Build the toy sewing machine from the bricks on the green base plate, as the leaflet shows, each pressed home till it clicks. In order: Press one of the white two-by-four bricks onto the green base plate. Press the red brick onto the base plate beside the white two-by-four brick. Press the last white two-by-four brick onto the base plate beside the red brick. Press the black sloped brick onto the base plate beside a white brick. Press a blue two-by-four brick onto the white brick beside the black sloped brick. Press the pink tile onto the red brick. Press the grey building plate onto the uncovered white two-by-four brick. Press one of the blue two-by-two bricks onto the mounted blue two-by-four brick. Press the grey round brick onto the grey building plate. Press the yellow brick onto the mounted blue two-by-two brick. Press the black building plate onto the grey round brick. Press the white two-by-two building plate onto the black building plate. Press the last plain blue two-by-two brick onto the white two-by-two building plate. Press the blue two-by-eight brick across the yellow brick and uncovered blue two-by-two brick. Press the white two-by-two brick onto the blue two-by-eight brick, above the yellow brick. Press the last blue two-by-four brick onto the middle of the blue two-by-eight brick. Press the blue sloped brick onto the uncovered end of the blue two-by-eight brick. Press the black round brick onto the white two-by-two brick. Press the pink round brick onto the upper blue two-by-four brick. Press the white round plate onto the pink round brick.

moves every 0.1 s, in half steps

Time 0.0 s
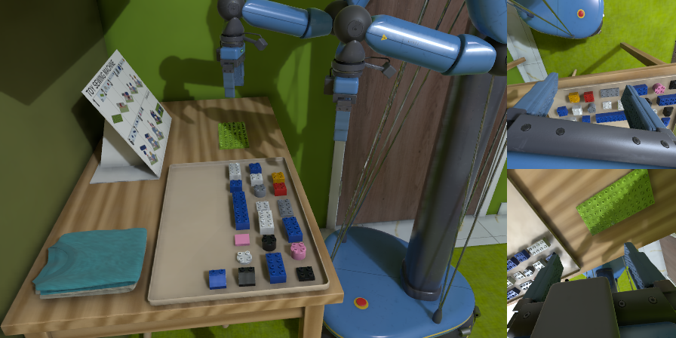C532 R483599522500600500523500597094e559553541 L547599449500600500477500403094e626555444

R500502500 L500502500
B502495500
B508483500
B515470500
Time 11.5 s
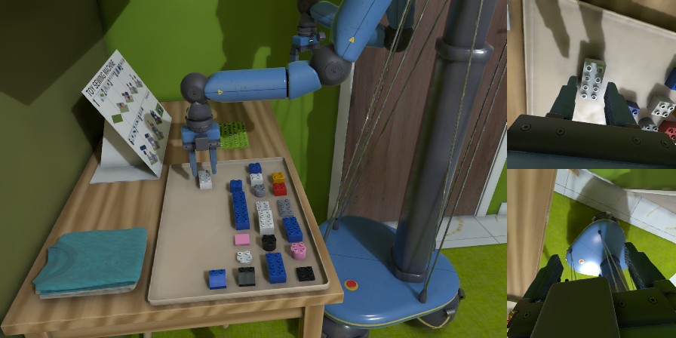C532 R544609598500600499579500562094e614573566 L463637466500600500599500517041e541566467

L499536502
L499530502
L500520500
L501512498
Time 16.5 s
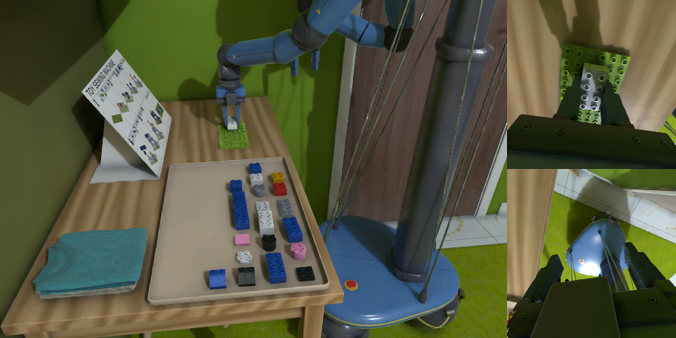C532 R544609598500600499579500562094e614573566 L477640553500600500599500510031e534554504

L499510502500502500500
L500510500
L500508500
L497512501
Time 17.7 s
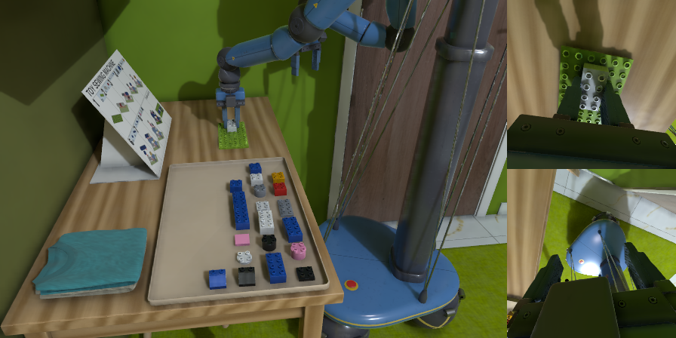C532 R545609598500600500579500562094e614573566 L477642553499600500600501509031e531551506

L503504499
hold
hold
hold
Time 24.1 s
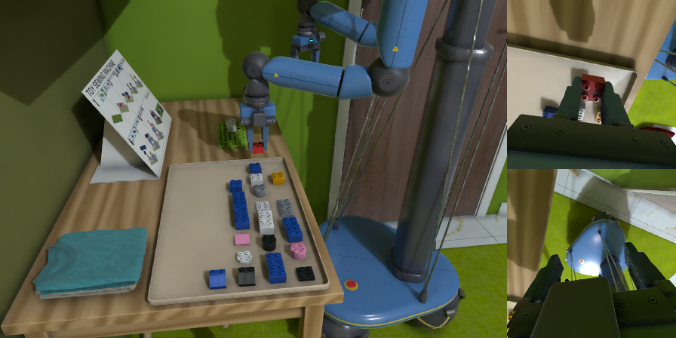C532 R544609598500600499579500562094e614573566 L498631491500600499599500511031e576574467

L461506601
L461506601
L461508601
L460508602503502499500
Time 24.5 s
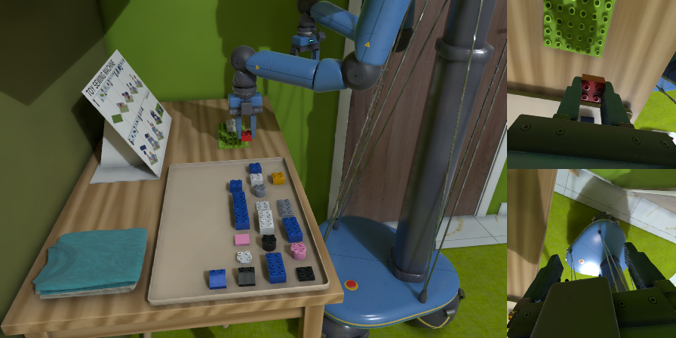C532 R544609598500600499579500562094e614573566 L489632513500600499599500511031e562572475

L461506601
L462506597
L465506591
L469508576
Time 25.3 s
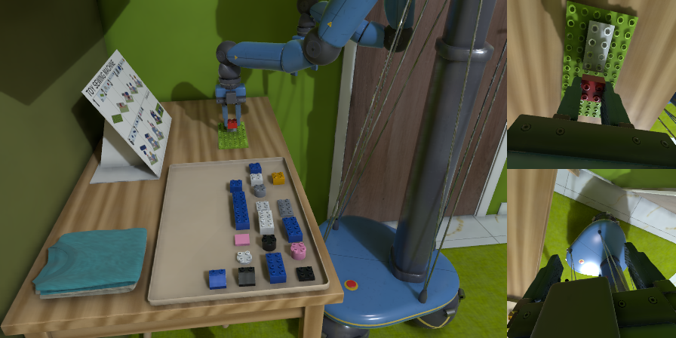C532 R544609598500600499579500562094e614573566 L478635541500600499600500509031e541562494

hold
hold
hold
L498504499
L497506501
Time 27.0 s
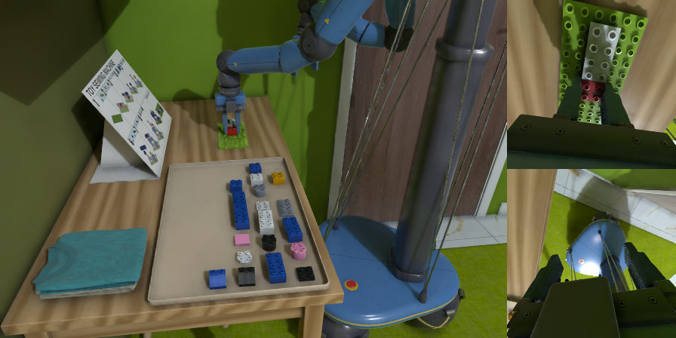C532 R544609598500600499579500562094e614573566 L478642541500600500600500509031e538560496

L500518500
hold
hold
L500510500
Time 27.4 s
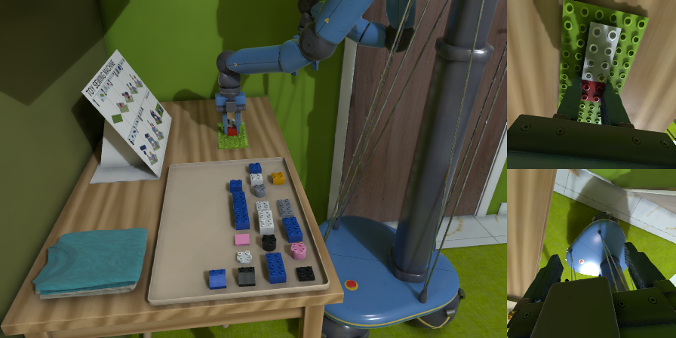C532 R545609598500600499579500562094e614573566 L478642541500600500600500509031e538559496

L500504500500500500511
hold
hold
hold
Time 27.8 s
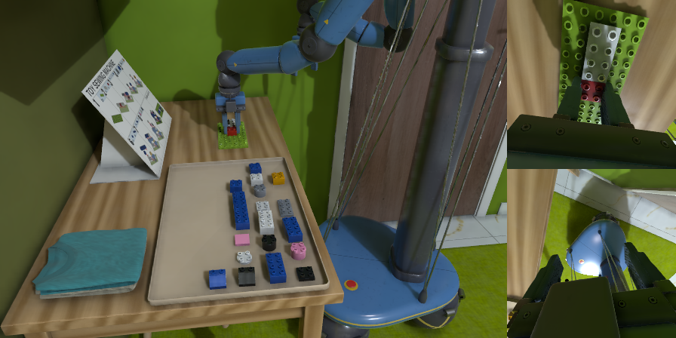C532 R544609598500600499579500562094e614573566 L478642541500600500600500509031e539560496

hold
hold
hold
hold
L501484498
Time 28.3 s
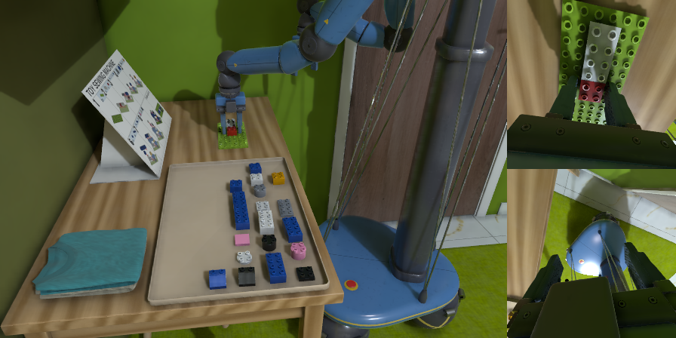C532 R544609598500600499579500562094e614573566 L478642541500600500600500509042e538560496

L501466492500502500500
L507466464
L514476432
L519488410
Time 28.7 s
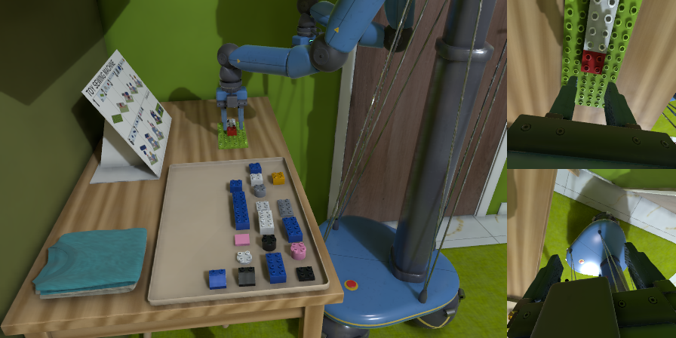C532 R544609598500600499579500562094e614573566 L480635531500600500600500508042e544565489

L521496398
L520500393500502500500
L522500394
L521500396
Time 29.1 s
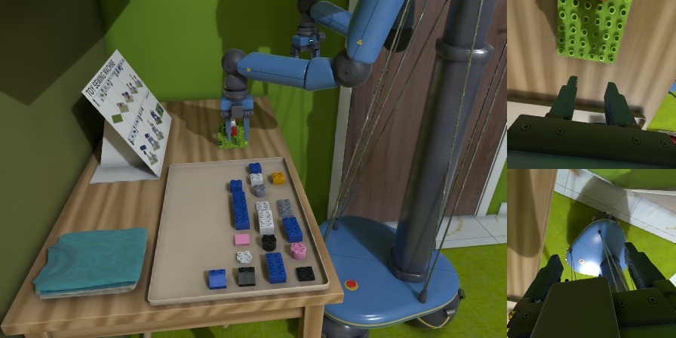C532 R544609598500600499579500562094e614573566 L485634508500600501600500507042e556571477

L521500396
L521500396
L519500395
L519498395498502499500
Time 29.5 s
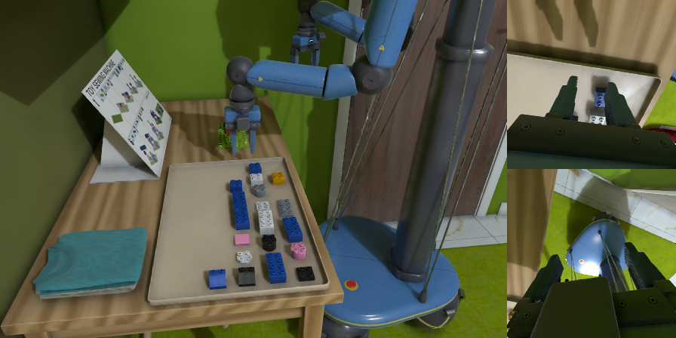C532 R544609598500600499579500562094e614573566 L489633485500600501600500507042e566573469

L521498396
L521500396
L519500395
L519498395
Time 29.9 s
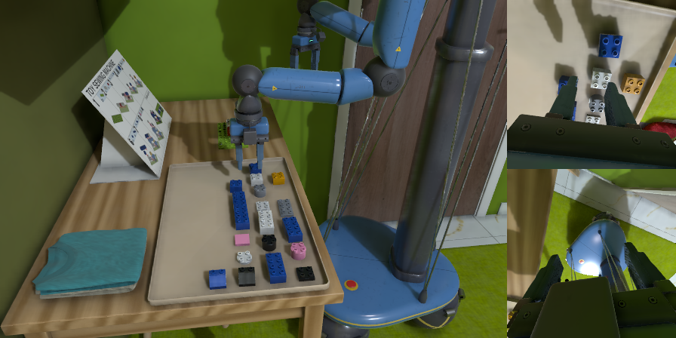C532 R544609598500600499579500562094e614573566 L494632462500600500600500507042e573574467

L520498393
L520500393
L519498395498502499500
L519498397
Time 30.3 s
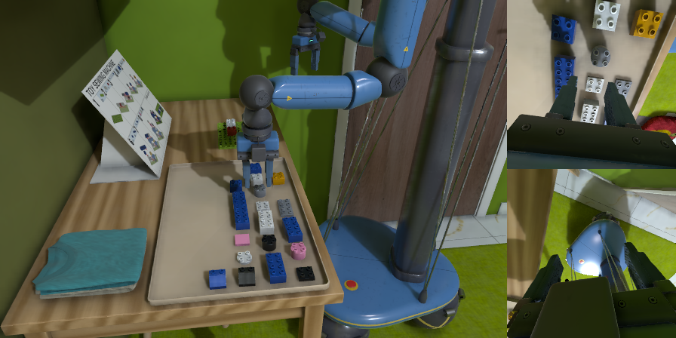C532 R544609598500600499579500562094e614573566 L499631439500600501600500506042e574574466

L518500399
L515504411
L511508429
L507512453497502501500
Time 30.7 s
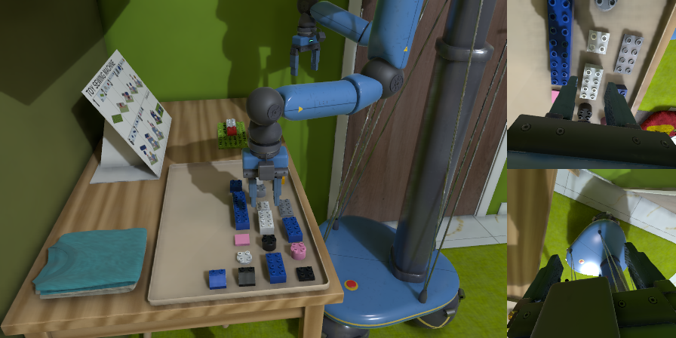C532 R544609598500600499579500562094e614573566 L502631422500600500600500506042e571573463

L504516476
L500512489
L499506497500500500500
L500502500
hold
L500504500
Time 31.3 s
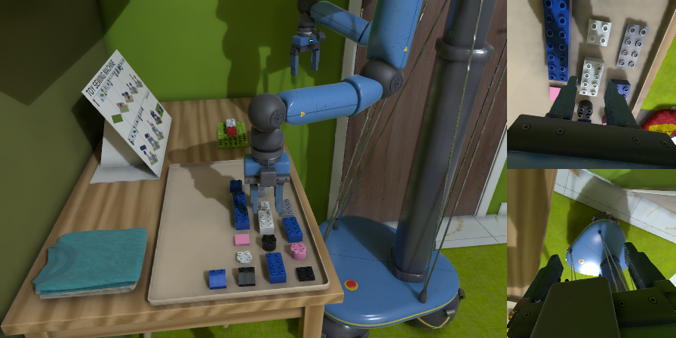C532 R544609598500600499579500562094e614573566 L503633420500600500600500505042e570573463

L498516499
L499528497
L499536497
L498538499
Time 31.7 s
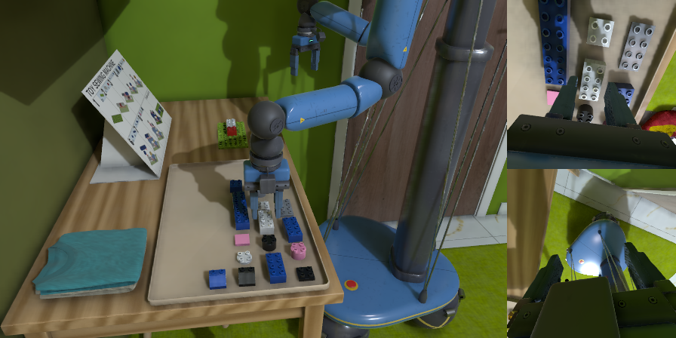C532 R544609598500600499579500562094e614573566 L502638419500600500600500505042e570573462

L498530499
L500520500
L502512501
hold
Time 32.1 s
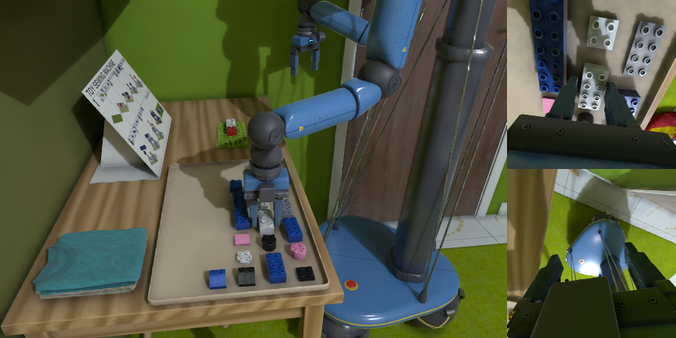C532 R544609598500600499579500562094e614573566 L502643419500600500600500505042e569573462

hold
L500502500500498500460
hold
L500502500500500500500
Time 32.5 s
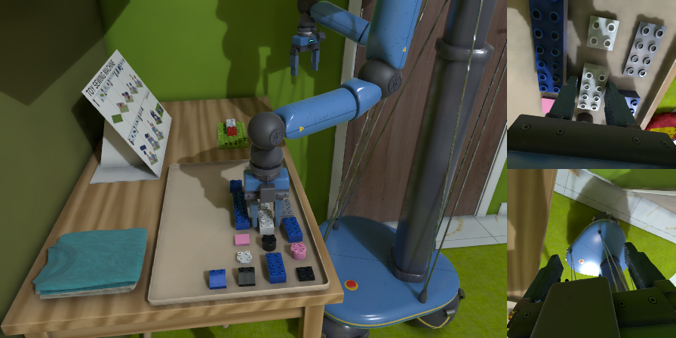C532 R544609598500600499579500562094e614573566 L502643419500600500600500506042e569573462

hold
hold
hold
hold
hold
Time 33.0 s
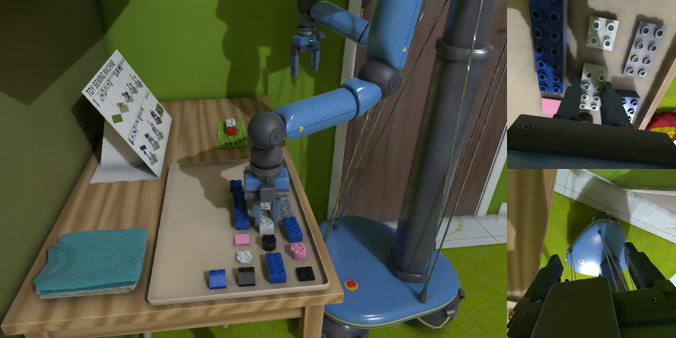C532 R544609598500600499579500562094e614573566 L502643419500600500600500505031e569573462

L500484500
L499464502
L495448515
L494444534
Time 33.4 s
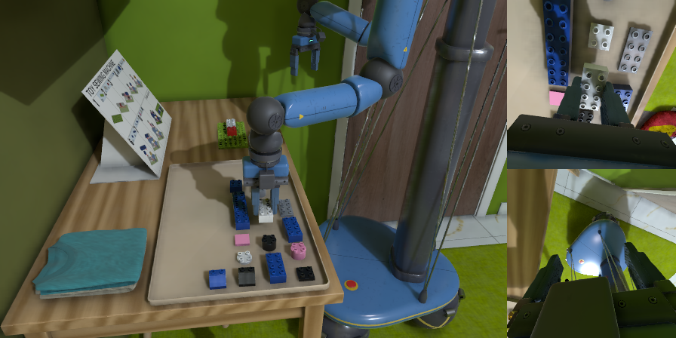C532 R544609598500600499579500562094e614573566 L502634422499600500600501505031e570573463

L488460562
L482482586500498500500
L479498598
L478504602
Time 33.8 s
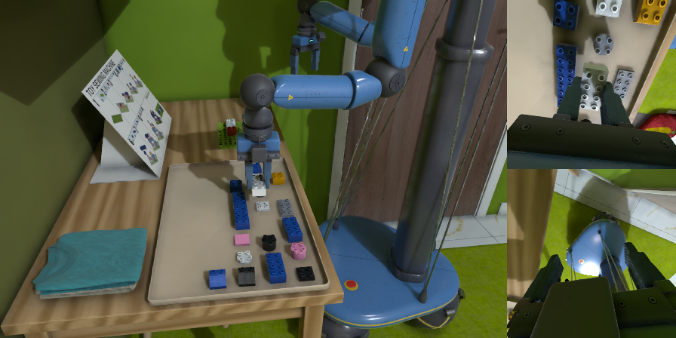C532 R544609598500600499579500562094e614573566 L498629441500600499600500506031e574574466

L478506600
L478508600
L479508602503498499500
L478506602
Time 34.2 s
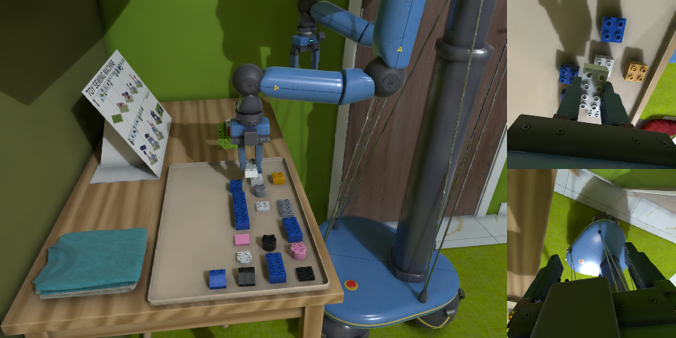C532 R544609598500600499579500562094e614573566 L493630463500600499600500507031e573574467

L478506602
L478508602
L478508602
L478508600502498501500
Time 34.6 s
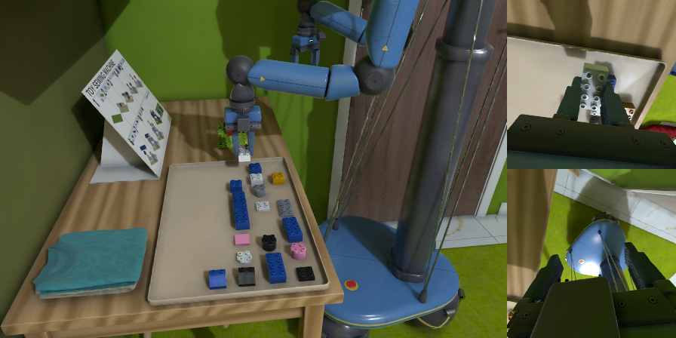C532 R544609598500600499579500562094e614573566 L489631485500600499600500507031e568573468

L478506600
L478506602
L478506602
L476506601
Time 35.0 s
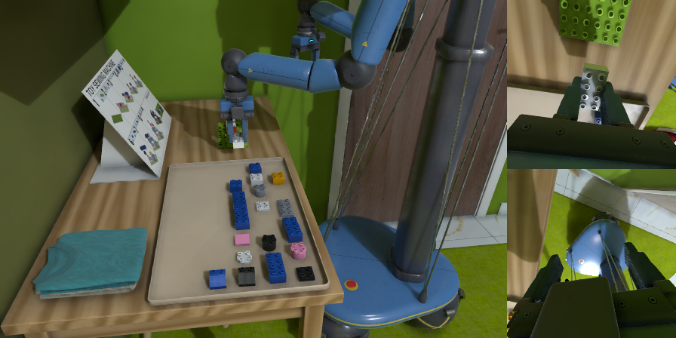C532 R544609598500600499579500562094e614573566 L484632507500600499600500508031e558571474

L477506597
L480506592502498501500
L484508576
L490510559
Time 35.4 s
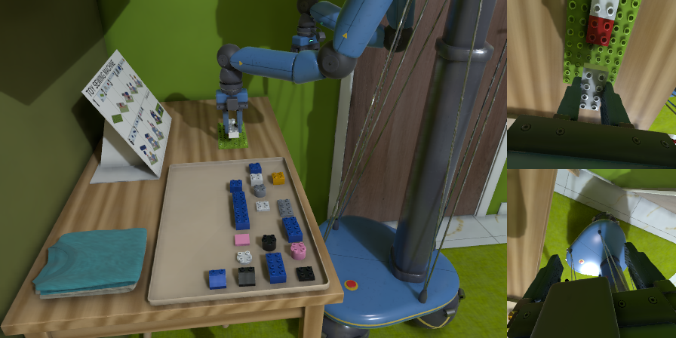C532 R544609598500600499579500562094e614573566 L480634525500600500600500509031e549567484

L493512536
L496512518
L498508506
L499504502
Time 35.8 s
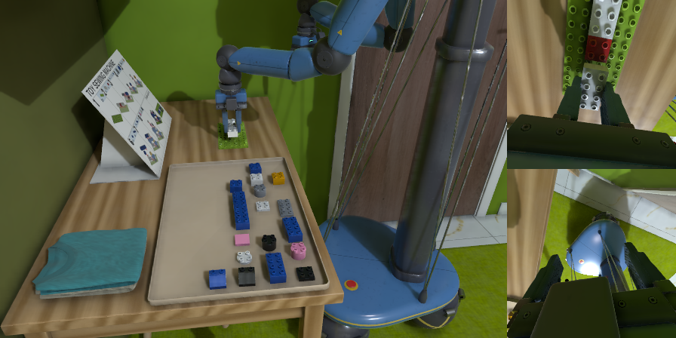C532 R544609598500600499579500562094e614573566 L479635529500600500600500509031e546566487

hold
hold
L500514500
L500524500
L500524500
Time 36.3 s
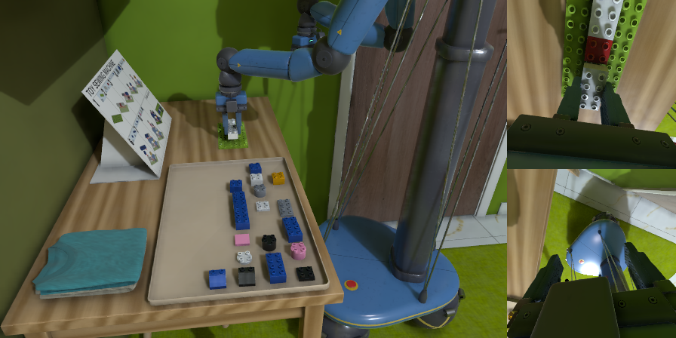C532 R544609598500600499579500562094e614573566 L479638529500600500600500509031e545566487

L499520502
L499514502
L499510502
L499508502
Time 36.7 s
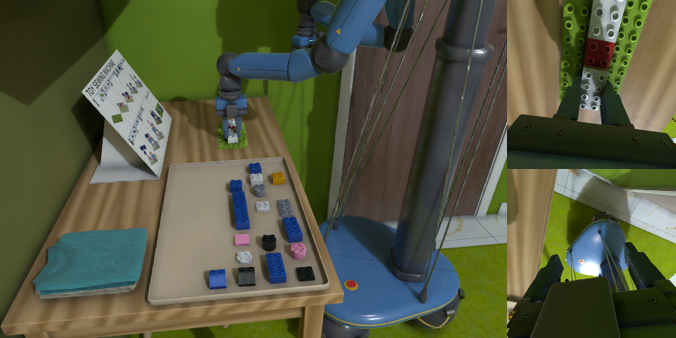C532 R544609598500600499579500562094e614573566 L479641529500600500600500509031e545565487

L500508500
L500514500
L500520500
L500528500
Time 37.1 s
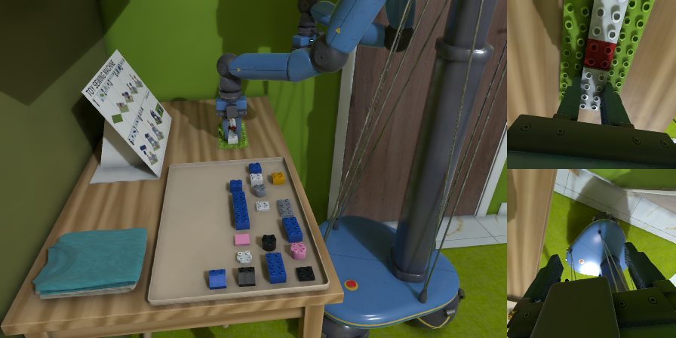C532 R545609598500600499579500562094e614572566 L479641529500600500600500509031e544565488

L500536500
L501534498
L501532498
hold
hold
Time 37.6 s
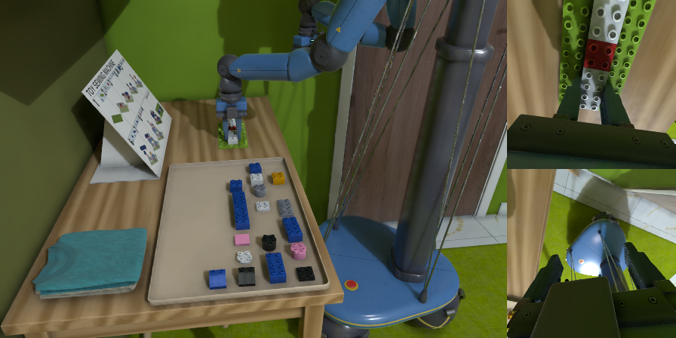C532 R545609598500600499579500562094e614572566 L479642529499600500600501509031e544564488

L501518498
L501508498498500499511
L500504500
hold
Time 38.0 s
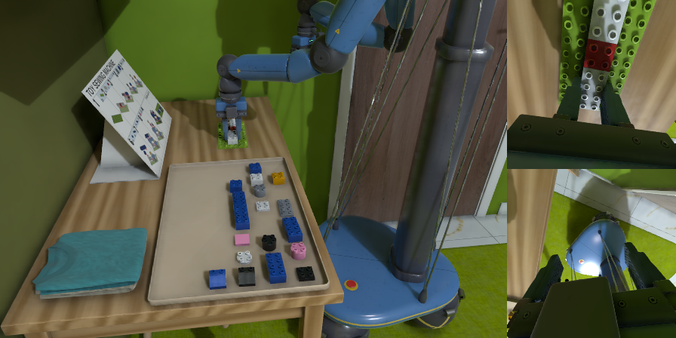C532 R544609598500600499579500562094e614573566 L479642530500600500600500509031e544565488

hold
hold
hold
hold
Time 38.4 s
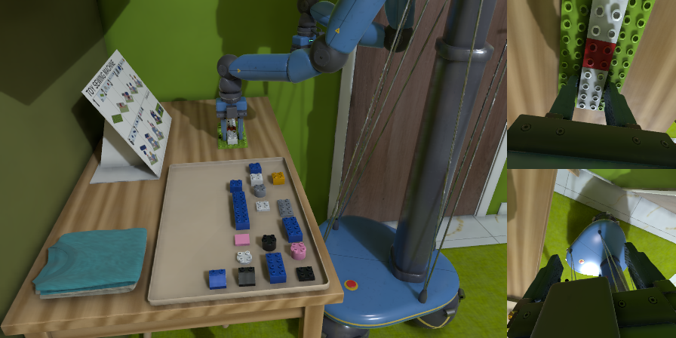C532 R544609598500600499579500562094e614573566 L479642529500600499600500509042e544565488

hold
L501484498
L502466490500504500500
L503466462500524500500
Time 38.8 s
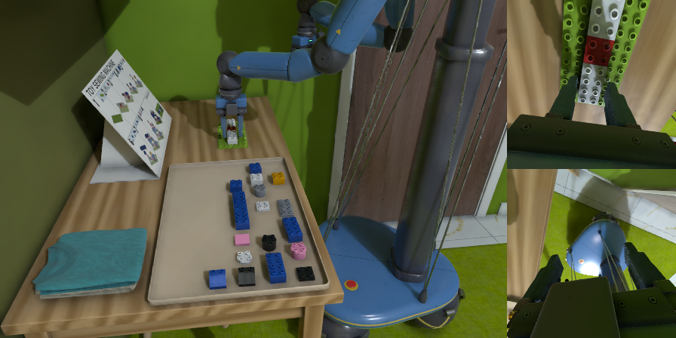C532 R544609598500600499579500562094e614573566 L479638529500600499600500507042e546566487

L506478431500548500500
L508490406501558498500
L510496393501560498500
L508500390500560500500
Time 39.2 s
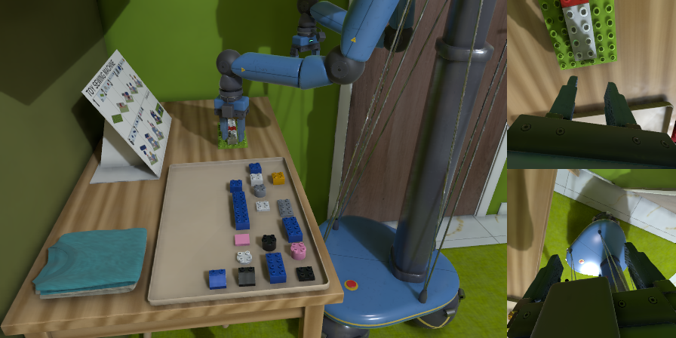C532 R544609598500600499579500562094e614573566 L481634510500600500595500468042e553570477

L508500392497560501500
L508500392497560501500
L508498390498560499500
L508498390498560499500
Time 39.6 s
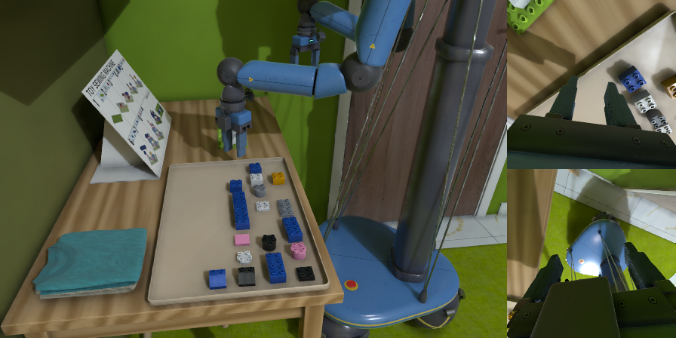C532 R544609598500600499579500562094e614573566 L483634486500600500571500430042e561572470

L508500390500560500500
L508500390500560500500
L508500390498560499500
L508500392497560501500
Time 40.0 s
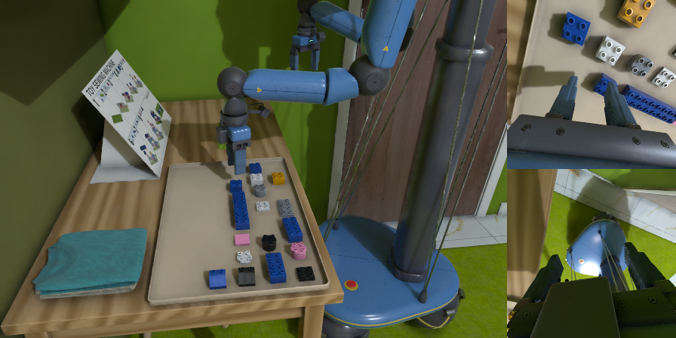C532 R544609598500600499579500562094e614573566 L485633462500600501533501406042e565573466

L508500390497562501500
L508500390498562499500
L508498390498560499500
L507498389498560499500
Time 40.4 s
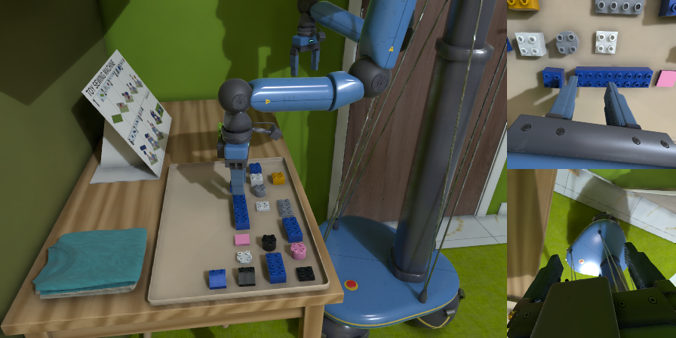C532 R544609598500600499579500562094e614573566 L487632438500600501487501401042e563572462

L507498389498560499500
L508500390498560499500
L507500389497560501500
L507498389497560501500
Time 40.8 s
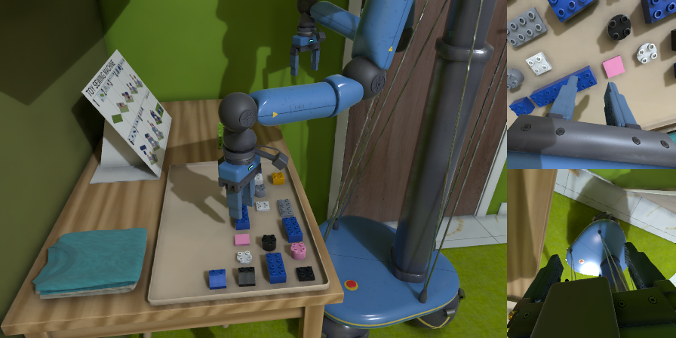C532 R544609598500600499579500562094e614573566 L489631414500600500445500416042e558571455

L507498389498560499500
L507498389498560499500
L507498394498560499500
L507502409500560500500
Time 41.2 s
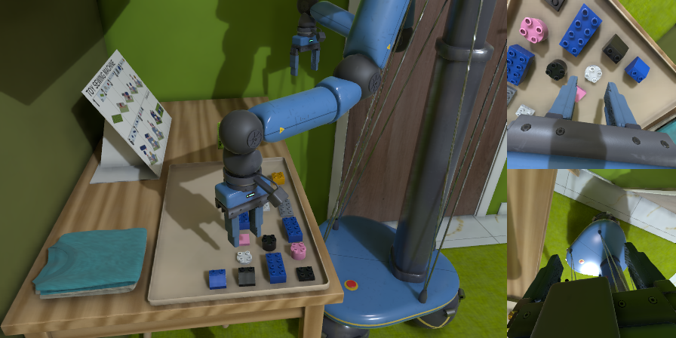C532 R544609598500600499579500562094e614573566 L491631390500600500414500449042e550566443

L504508430500560500500
L502512455497560501500
L502514475497556501500
L502510490498536499500
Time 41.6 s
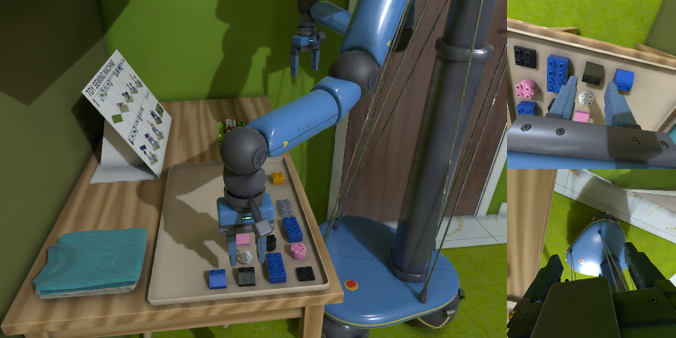C532 R544609598500600499579500562094e614573566 L492633379500600500400500491042e547563436

hold
L498502499
hold
L500506500
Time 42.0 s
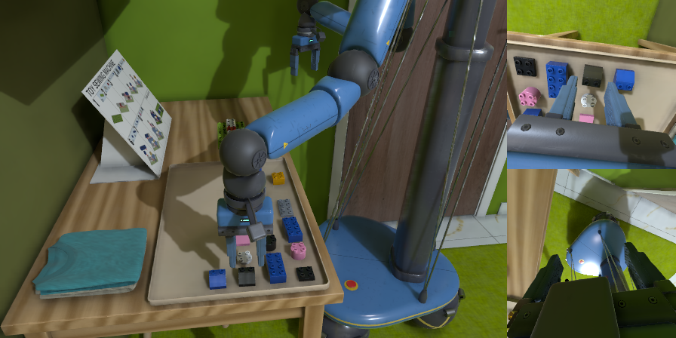C532 R544609598500600499579500562094e614573566 L492633379500600499400500497042e547563436

L499516497
L499530497500498500500
L499536497
L500538500
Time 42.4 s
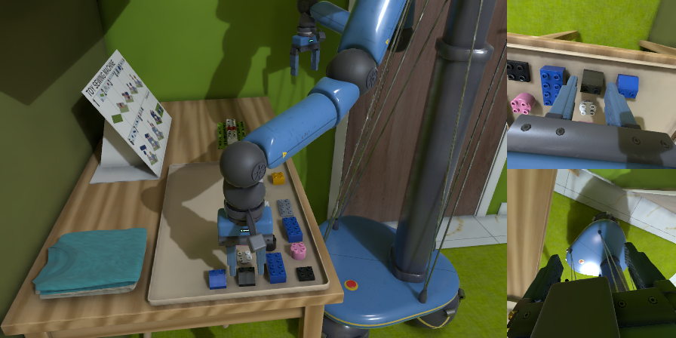C532 R544609598500600499579500562094e614573566 L492639378500600500400500496042e546562434

L500532500
L500522500
hold
hold
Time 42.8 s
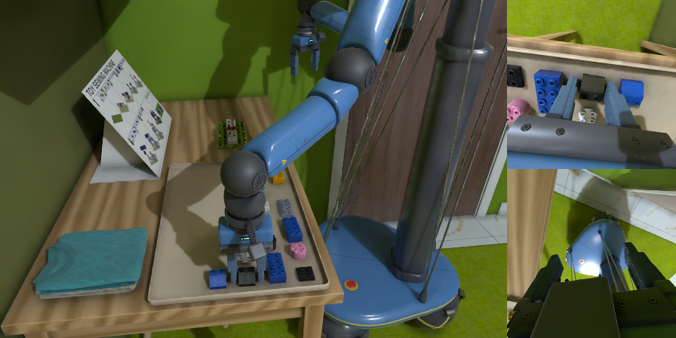C532 R544609598500600499579500562094e614573566 L492643378500600500400500496042e545561433

L498502499500500500460
hold
hold
hold
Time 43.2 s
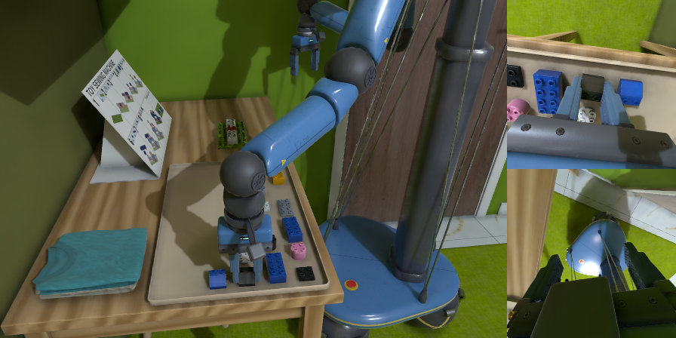C532 R544609598500600499579500562094e614573566 L492643378500600500400500496031e545561433

hold
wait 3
L500484500
L501464503500498500500
L500448515500488500500
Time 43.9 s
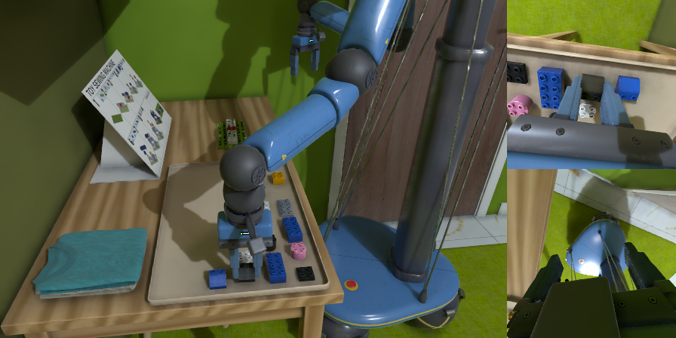C532 R544609598500600499579500562094e614573566 L492639378500600499400500495031e546562435

L499442537502478501500
L499458567502476501500
L496480594500474500500
L495496607500474500500
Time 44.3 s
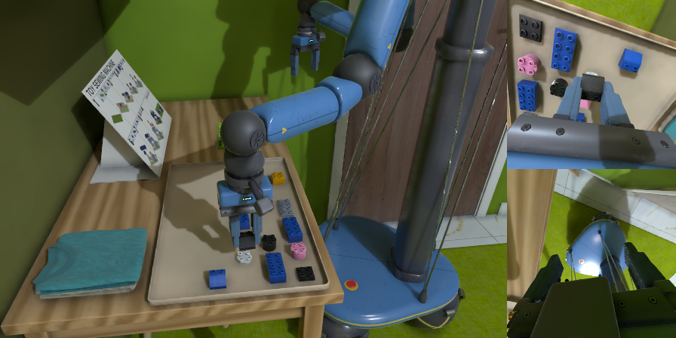C532 R544609598500600499579500562094e614573566 L491629392499600499403499477031e552567445

L496504609503474499500
L497508608503474499500
L497506608500474500500
L497506608500474500500
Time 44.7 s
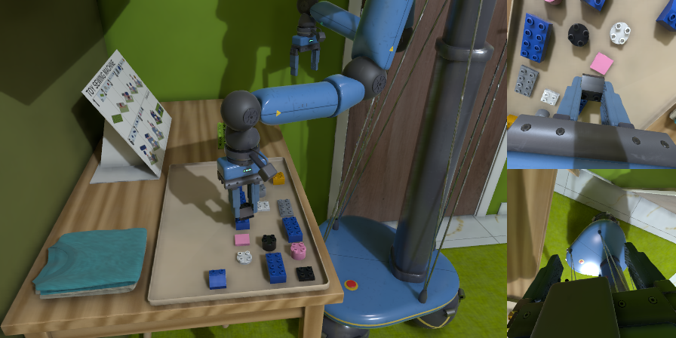C532 R544609598500600499579500562094e614573566 L490629416500600499409500459031e559571457

L498506606502474501500
L497506608502472501500
L495506607502474501500
L495506607502474501500
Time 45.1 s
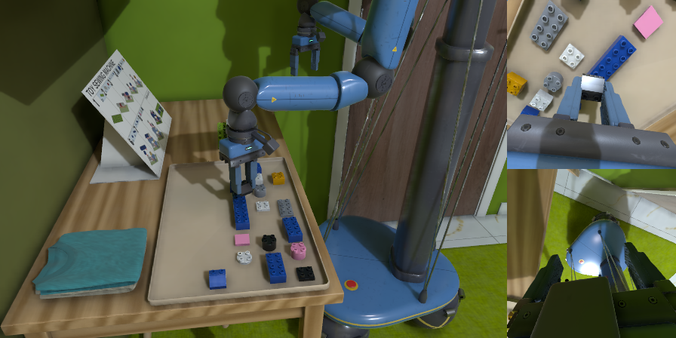C532 R544609598500600499579500562094e614573566 L490630439500600499419499441031e566573463

L497506608502474501500
L495506607502474501500
L495506607503474499500
L495504607503474499500
